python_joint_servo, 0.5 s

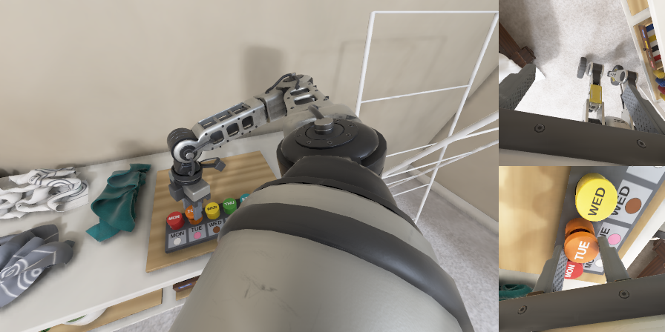R joints 72 75 -89 129 -101 70 -18, 328 -249 76, 5 17 -98, -95 31 0, 40. L joints -25 126 40 115 123 -85 44, 362 269 305, 0 0 -100, 0 -100 0, 110. Torso joints 413. Base. Head -66 43. Camera 74 -76 491, 30 -67 -68, -91 -41 0
right.servo_j([1.252, 1.314, -1.560, 2.256, -1.767, 1.223, -0.307])
right.gripper.move(0.040)
left.servo_j([-0.428, 2.201, 0.695, 2.010, 2.155, -1.480, 0.760])
left.gripper.move(0.110)
torso.move(0.413)
base.move(0.000, 0.000, 0.000)
head.move(-1.153, 0.751)

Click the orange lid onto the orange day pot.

right.servo_j([1.222, 1.304, -1.576, 2.232, -1.799, 1.191, -0.314])
right.gripper.move(0.028)
head.move(-1.150, 0.751)
